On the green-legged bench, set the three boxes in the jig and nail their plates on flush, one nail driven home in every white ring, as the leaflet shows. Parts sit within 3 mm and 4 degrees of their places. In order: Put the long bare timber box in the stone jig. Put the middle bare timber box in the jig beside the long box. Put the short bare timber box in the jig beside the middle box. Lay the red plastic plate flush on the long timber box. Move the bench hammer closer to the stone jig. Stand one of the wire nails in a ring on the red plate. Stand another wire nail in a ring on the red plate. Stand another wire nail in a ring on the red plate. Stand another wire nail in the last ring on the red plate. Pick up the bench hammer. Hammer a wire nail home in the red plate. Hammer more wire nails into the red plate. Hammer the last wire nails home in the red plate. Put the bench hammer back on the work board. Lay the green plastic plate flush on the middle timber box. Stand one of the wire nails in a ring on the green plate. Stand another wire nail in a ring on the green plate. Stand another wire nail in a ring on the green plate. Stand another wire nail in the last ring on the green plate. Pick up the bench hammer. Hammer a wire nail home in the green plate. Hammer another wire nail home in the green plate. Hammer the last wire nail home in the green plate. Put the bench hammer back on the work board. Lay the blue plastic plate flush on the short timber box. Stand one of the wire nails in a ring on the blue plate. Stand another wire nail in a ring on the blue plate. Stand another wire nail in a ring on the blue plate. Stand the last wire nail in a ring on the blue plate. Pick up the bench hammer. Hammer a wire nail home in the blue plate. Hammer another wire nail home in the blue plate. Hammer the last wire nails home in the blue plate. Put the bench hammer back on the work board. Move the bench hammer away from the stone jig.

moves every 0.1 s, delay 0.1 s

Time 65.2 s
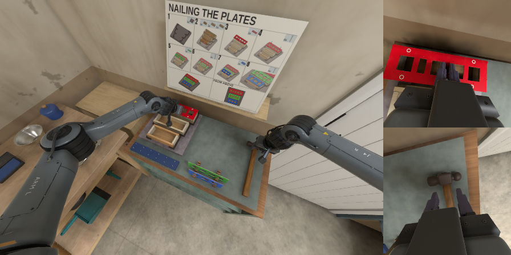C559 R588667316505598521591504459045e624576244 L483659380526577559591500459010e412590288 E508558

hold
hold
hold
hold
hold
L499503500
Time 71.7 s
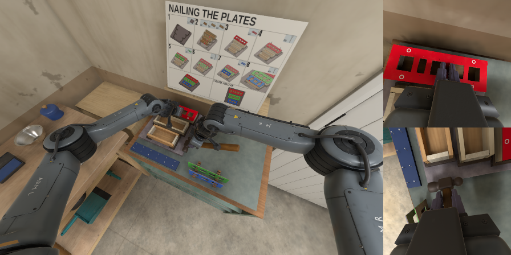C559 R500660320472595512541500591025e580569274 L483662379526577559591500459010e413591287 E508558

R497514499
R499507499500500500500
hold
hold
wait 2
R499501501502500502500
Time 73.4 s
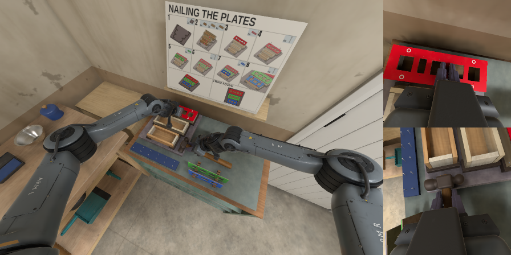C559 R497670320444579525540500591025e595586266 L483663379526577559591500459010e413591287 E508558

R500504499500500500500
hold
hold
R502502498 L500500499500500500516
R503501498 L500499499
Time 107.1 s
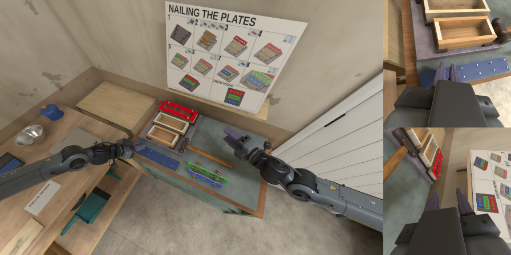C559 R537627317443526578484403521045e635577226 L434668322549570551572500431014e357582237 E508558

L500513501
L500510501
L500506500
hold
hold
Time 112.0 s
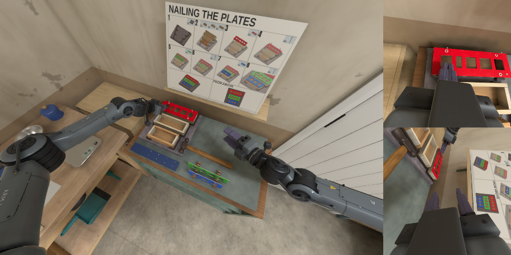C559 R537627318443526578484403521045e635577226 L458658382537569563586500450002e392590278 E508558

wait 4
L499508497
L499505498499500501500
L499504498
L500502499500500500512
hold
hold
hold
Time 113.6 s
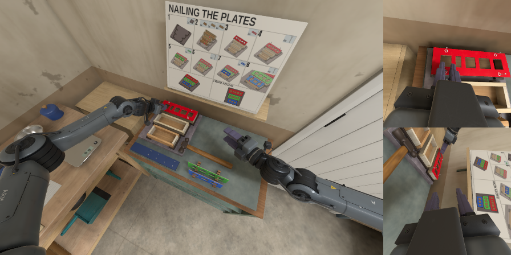C559 R537627317443526578484403521045e635577226 L458656382537569563586500450014e392590278 E508558

L508487487497510507500
L512492482496513509500
L513496481495514509500e507485507
L513497481495514509500e509484508
L512497481495515510500
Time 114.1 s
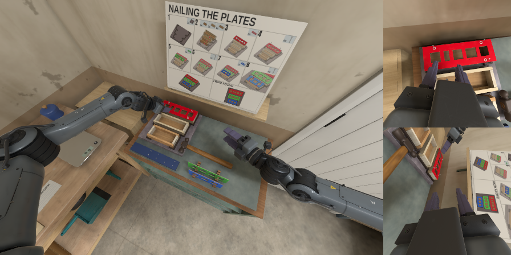C559 R537627317443526578484403521045e635577226 L463651374538578550573507432044e393583280 E508558

L512498480494515510500
L512498480494515509500
L512497480495515509500
L511497481495514510500
L511497481495514510500
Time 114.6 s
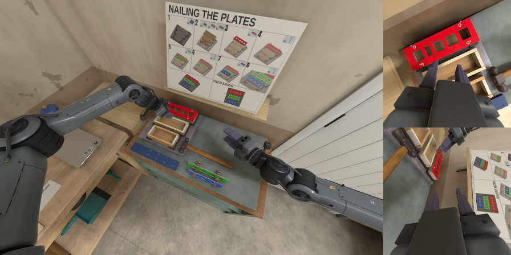C559 R537627317443526578484403521045e635577226 L471649362534590529547511412044e401575286 E508558

L512497481495515509500
L511497480495515509500
L510497480495514510500
L511497481495514510500
L511497481495515510500e525486507
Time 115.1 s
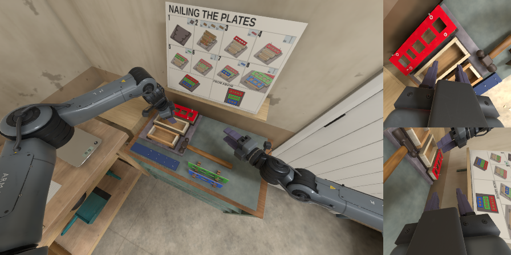C559 R537627317443526578484403521045e635577226 L476648352524596514522509403044e409570289 E508558

L511496481495515510500e526478505
L511496481495514509500e529475504
L510496481495514510500e531475502
L510496481495515510500e533477501
L510497481494515509500e534479499
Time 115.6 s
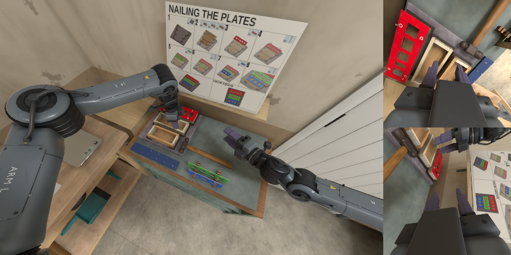C559 R537627317443526578484403521045e635577226 L483645340506600499489500401044e428556291 E508558

L510497481495514509500e535481498
L511499480495514510500e535488497
L514503478495514510500
L518513476496512508500
L521523475497509506500
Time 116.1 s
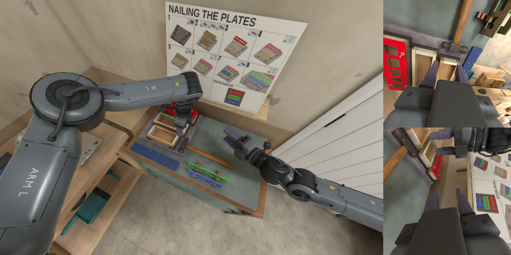C559 R537627317443526578484403521045e635577226 L490647329487599491465487407044e446552290 E508558

L520528478498505503500
L518527484
L513520489
L507513494
L503506497
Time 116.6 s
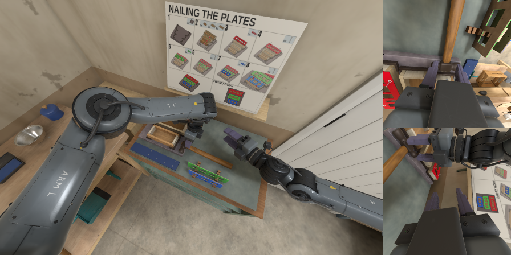C559 R537627317443526578484403521045e635577226 L498659321484598490461484409044e454559290 E508558

hold
hold
hold
hold
L501506500
L502512499500500501500
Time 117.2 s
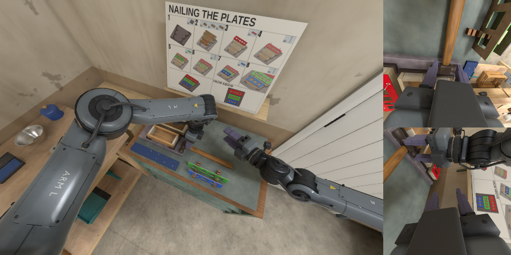C559 R537627317443526578484403521045e635577226 L499660321484598490461484409044e454560290 E508558

L501518498
L499521497
L497522497501500500500
L496520498
L495515500
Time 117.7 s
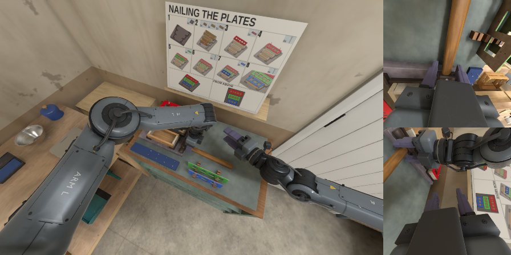C559 R537627317443526578484403521045e635577226 L498672319483598490462485409044e455567291 E508558

L495509501
L497503501
hold
hold
L500500500500500500460
L500500500500500500460
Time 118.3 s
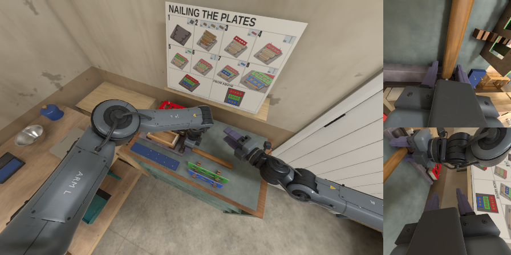C559 R537627317443526578484403521045e635577226 L497674319483598491461485409044e455569291 E508558

L500500500500500500460
L500500500500500500460
hold
hold
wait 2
L500492501e500491500
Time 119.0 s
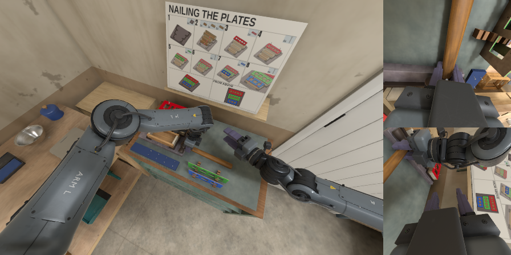C559 R537627317443526578484403521045e635577226 L497674319483598491461485409024e455569291 E508558

L500481501
L500466502
L498455502501500499500
L492459508507501496500
L486470514512501494500
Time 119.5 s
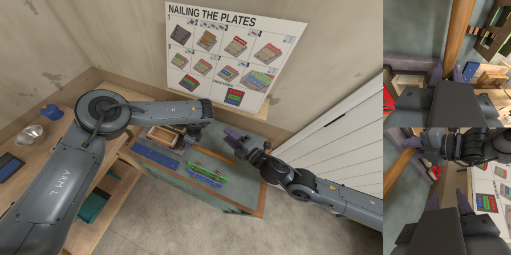C559 R537627317443526578484403521045e635577226 L496661320484598492461486409024e451559291 E508558

L482481515514501493500
L482487516516501492500
L483489517516501491500e457489495
L483488517516501491500e459490493
L482488516516501491500e459495492
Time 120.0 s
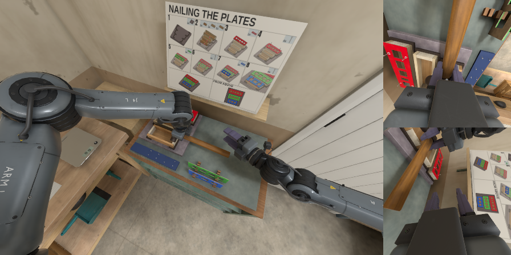C559 R537627317443526578484403521045e635577226 L487650328498598519460517410024e427550290 E508558

L482488516516501492500e459497490
L482488516516501492500e461500489
L482488517516501491500e460502487
L481488517516501491500
L481488516516501492500
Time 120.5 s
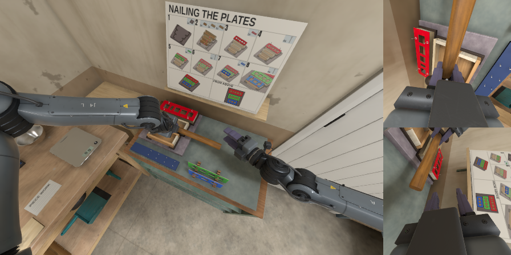C559 R537627317443526578484403521045e635577226 L476644338516585551464553423024e400550283 E508558

L482488515516501492500e457520481
L483487515516501491500e456526478
L482487515516501491500e459525475
L482486516517501491500e463527474
L482487515516501491500e467527473
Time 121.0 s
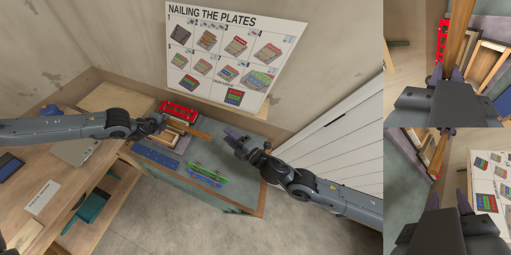C559 R537627317443526578484403521045e635577226 L467638346528564571472577442024e382559273 E508558

L483487514515501492500e474524476
L487489511512501494500e484518484
L492493507508501496500e490513490
L496496504
hold
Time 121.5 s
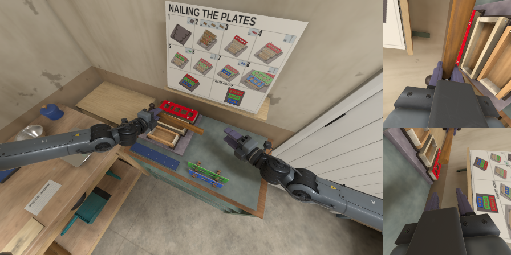C559 R537627317443526578484403521045e635577226 L459632352535541584482591463024e370571262 E508558

hold
L501498500
R500500501500501500505 L502498500501500500500
R501502504501504501500 L508499502502499500500
R503504508501508501500 L516501505503499499500
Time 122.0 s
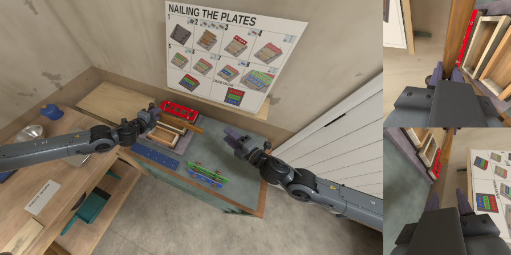C559 R537627318445525580485403521045e635577227 L460632353535540585482592464024e371571264 E508558

R505506514502513502500 L528501510506499499500
R506507517503517503500 L539502513508498499500
R506509517503518503500 L546503515508497499500e543511536
R507509517503519503500 L548503515509497499500
R507509517503519503500 L549502515509497499500
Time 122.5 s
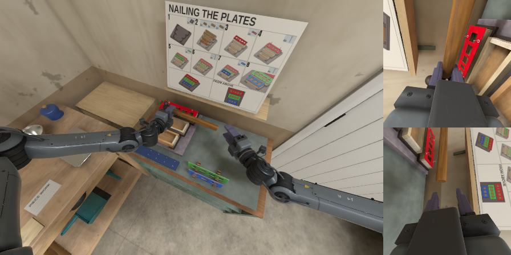C559 R540631326467520592495402519047e630585234 L479634359532529590485596474024e385576276 E508558

R507509516502519503500e475524525 L547503514509498499500
R507509516502519503500 L541502512508498499500
R507509516503519503500 L534502510507498499500
R506509515503518502500 L524501507505499499500e531505509
R505508514503517502500e464529518 L514501504503499500500
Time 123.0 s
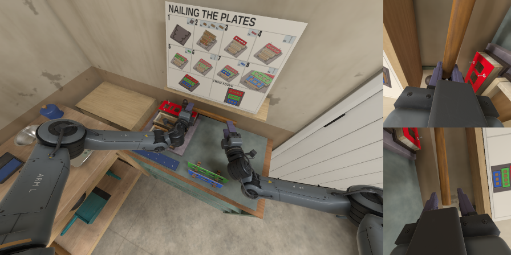C559 R544636334500515599507401515050e616599247 L501636366529515595488599488024e411585288 E508558

R504506511502514502500e470527510 L506499503
R503504506501509501500e480520504 L501499501
R503502503501505501500
hold
hold
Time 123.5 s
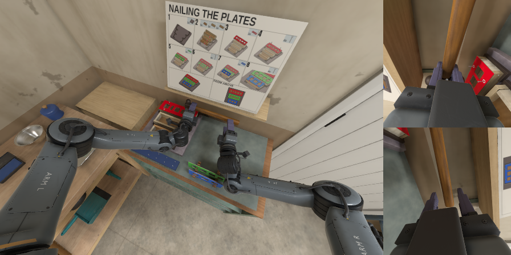C559 R546639338518513598512401511050e603610252 L504636366528514595488599489024e416585290 E508558

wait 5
L500498501
hold
hold
hold
Re499496503
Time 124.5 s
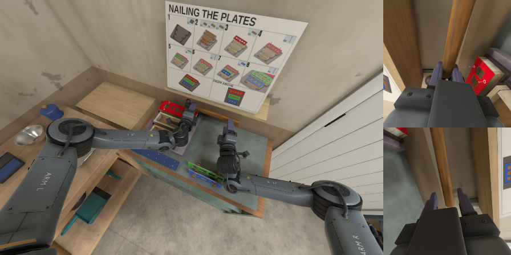C559 R546639338518513598512401511050e603610252 L504636366528514595488599489024e416585290 E508558

Re498488509
Re496484512
R500499501e496483512 L500499501
Re497488508
hold
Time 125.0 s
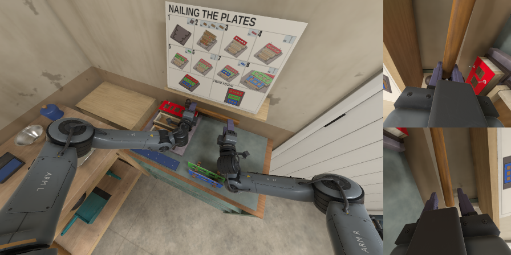C559 R546639338518512598512401511050e601604256 L504636367528514595488599489024e416585290 E508558

hold
hold
R503501508500501500500e503504497
R506502515500502500500e505508493
R507502521
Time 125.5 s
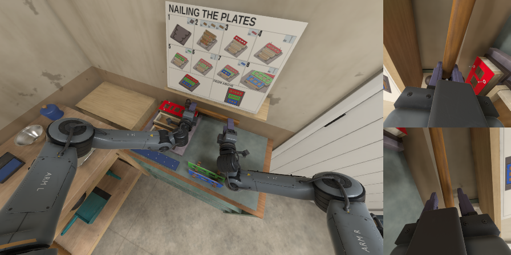C559 R547639341519513597512401510050e602605256 L504636366528514595488599489024e416585290 E508558

R506502524
R504502521
R503502515
R501501507
hold
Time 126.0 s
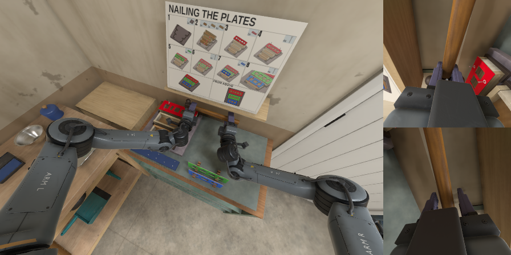C559 R549640351520512597512401510050e603606255 L504636367528514595488599489024e416585290 E508558

hold
R500500501500500500460
R500500501500500500460
R500500500500500500460
hold
R500500500500500500466
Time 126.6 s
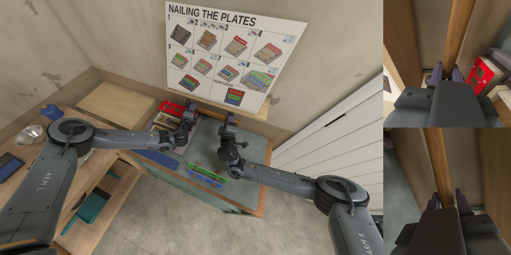C559 R549640351519513597512401510030e603606255 L504636367528514595488599489024e416585290 E508558

R500499501
hold
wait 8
Re500492504
Re499482510
Re498475513
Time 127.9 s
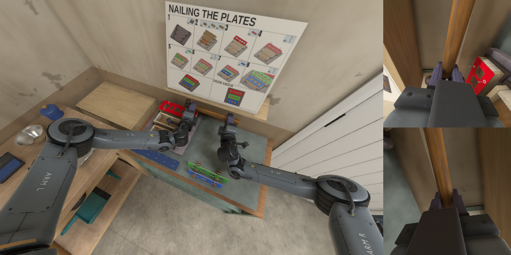C559 R549640351519513597512401511029e603604255 L504636366528514595488599489024e416585290 E508558

Re497473513
Re496476511
R499500501e495476510
R500500501e495479509
R500499501e497488505
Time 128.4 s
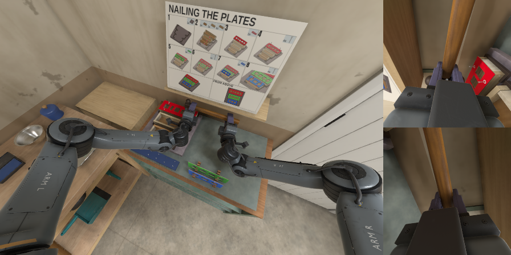C559 R549640351519513597512401510029e601591262 L504636367528513595488599490024e416585290 E508558

hold
hold
hold
hold
R499489504503499505500 L500480502503500505500
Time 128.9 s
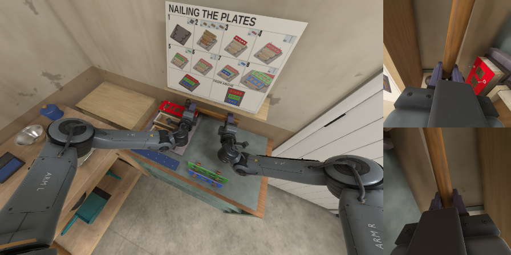C559 R549640351519513597512401511029e600588263 L504636367528514595488599489024e416585290 E508558

R498484505503498506500 L499472502503499506500
R494510496495499491500 L495527494495499491500
R493536486489500478500 L493577485489500478500e506546492
R497509495499500497500 L499515493499501497500e503505500
R504470513510500519500 L506434511510500520500e497459508
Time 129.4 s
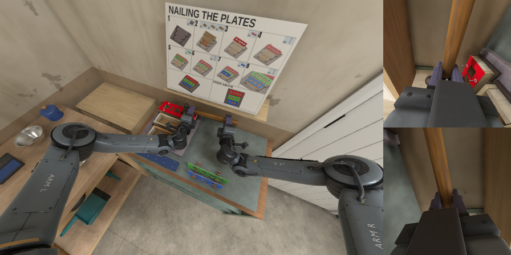C559 R547644349520516597500401517029e599588264 L502646364529516594500599484024e415592288 E508558

R501493508502500503500 L504487507501500503500e499494501
R495533490490500480500 L496570489489500479500e506544492
R496512491498499497500 L498521489498501496500e504509500
R503470509510499521500 L505432507511501521500e496456508
R501490509502500504500 L503481508502500504500e498491502
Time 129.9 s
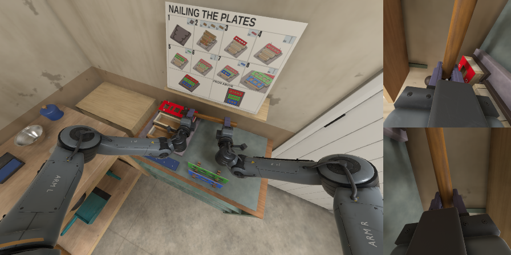C559 R547644349519515597504401514029e599588265 L502644364528515595495599486025e416589289 E508558

R496532492489500478500 L496571492489500478500e507547492
R496517489496500493500 L497532488496500493500e504517498
R504470507511500522500 L505430505511500522500e496455508
R503482511505500510500 L504464510505500509500e498478504
R497529494490500479500 L496565494490500479500e506544492
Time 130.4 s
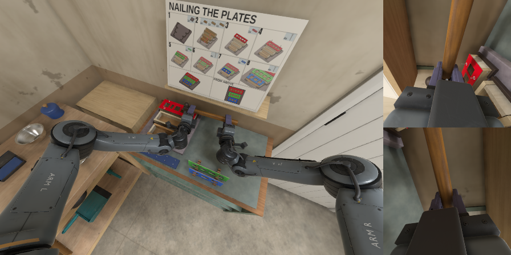C559 R548638352517511598518402507029e600588263 L503630367527512596483598492025e415583290 E508558

R495526487493500487500 L495551486494500487500e505530495
R502475504509500519500 L504441502509500519500e497462508
R505473513507500515500 L505447512507500515500e495467506
R499518500493500486500 L498543500494500485500e504530494
R495535484490500480500 L493573484490500480500e507543493
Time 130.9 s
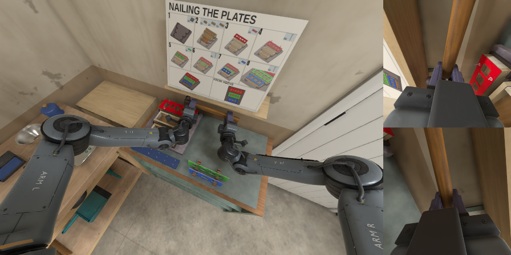C558 R548640352518512598512401510028e599590263 L503636367527514595489599489024e416590288 E508558

R500493495504500509500 L501477494504501509500e500482505
R505465516510500522500 L506428513510500523500e494454508
R502497508499500498500 L502499507500500498500e501503500
R495539486488500476500 L493582486488500476500e507552491
R497515488497500495500 L497524487498501495500e505512500
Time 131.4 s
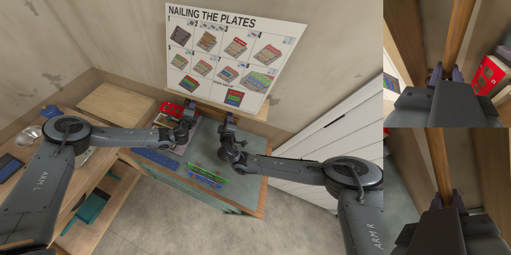C558 R547644351519515597504401514028e597590263 L502644366528516595495599485024e416594287 E508558

R505463512512500524500 L505423510512500524500e495449508
R504478513505500510500 L504461513504499510500e495478503
R497530492490500479500 L495568493489500479500e504546491
R495532482492500484500 L493563482492500484500e506536494
R502480502508500516500 L502451500508500516500e498465507
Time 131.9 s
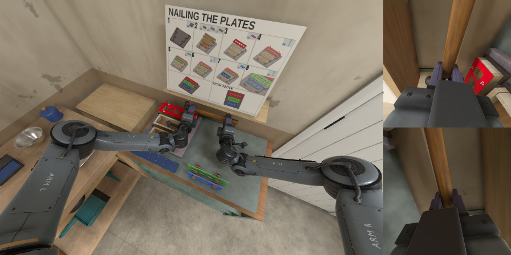C558 R547645350519515597502401515029e598590263 L502647366528516595498599484024e416592287 E508558

R505466517509500519500 L505432515509500520500e493457508
R500506505497500493500 L500517505497500492500e502515498
R495541483488500476500 L492587483488500475500e508554490
R498510488499500498500 L498514487499500498500e502505499
R505461515512500525500 L505422512511500527500e492448509
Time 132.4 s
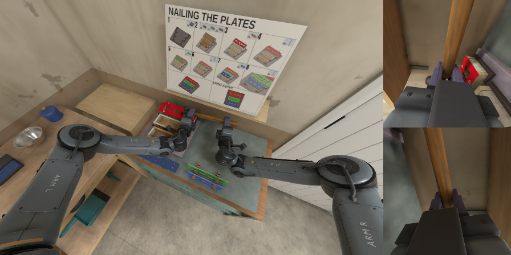C559 R547648348520516597500401516029e597590265 L502649364529514595502599485025e417591289 E508558

R503478514505500511500 L503459513505500510500e495477504
R497530491489500479500 L495567492490500478500e506545492
R496535479 L493574480
R503490494502500506500 L501480494503500505500
R507468512507500514500 L503450509505499516500e493466506
